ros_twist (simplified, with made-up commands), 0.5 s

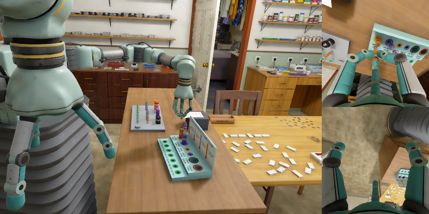R 379 -359 380, 0 0 -100, 0 100 0, 142, tips 0 -82 147, 71 41 147, -71 41 147. L 534 372 163, 0 0 -100, 92 -39 0, 7, tips 0 12 146, 10 -6 146, -9 -5 145. Base. Camera 579 -617 592, -14 92 -37, 98 17 4

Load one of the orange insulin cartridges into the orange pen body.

right_twist: {linear: {x: -0.001, y: 0.000, z: 0.000}, angular: {x: 0.00, y: 0.00, z: 0.00}}
right_gripper: {position: 0.142}
right_thumb: {thumb_x: 0.000, thumb_y: 0.000, thumb_z: 0.000}
right_index: {index_x: 0.000, index_y: 0.000, index_z: 0.000}
right_middle: {middle_x: 0.000, middle_y: 0.000, middle_z: 0.000}
left_twist: {linear: {x: 0.005, y: -0.007, z: -0.005}, angular: {x: 0.00, y: 0.00, z: 0.00}}
left_gripper: {position: 0.000}
left_thumb: {thumb_x: 0.000, thumb_y: 0.000, thumb_z: 0.000}
left_index: {index_x: 0.002, index_y: 0.003, index_z: 0.000}
left_middle: {middle_x: 0.000, middle_y: 0.000, middle_z: 0.000}
cmd_vel: {linear: {x: 0.000, y: 0.000}, angular: {z: 0.000}}
